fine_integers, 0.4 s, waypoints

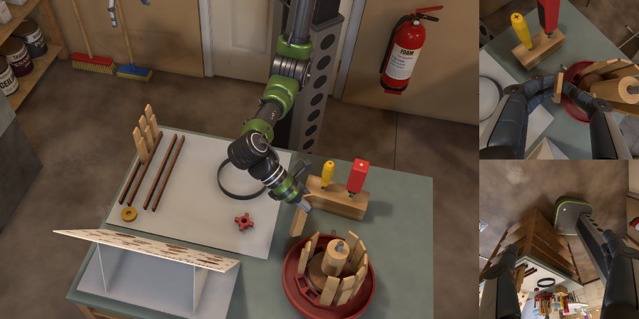R 389 -379 231, -19 25 -95, -96 -27 12, 126, tips 0 -75 146, 12 74 147, -12 74 147. L 325 598 228, -56 13 -82, 11 99 7, 6, tips 0 11 145, 12 -12 146, -12 -12 146. Base. Camera 802 1046 1233, -32 -51 -80, -85 52 0
38886,-37875,23064,-23932,18475,4676,12610,0,-7486,14559,1152,7366,14673,-1151,7365,14673,32541,59767,22842,-1156,-25393,-1391,601,0,1071,14503,1151,-1244,14596,-1152,-1236,14640,0,0,0

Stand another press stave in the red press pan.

38859,-37879,23069,-24052,18341,4696,12610,0,-7484,14559,1151,7361,14675,-1152,7361,14675,31417,65733,20207,-2667,-22938,-490,0,0,-34,13993,1151,-352,14264,-1152,-318,14278,14,13,-2
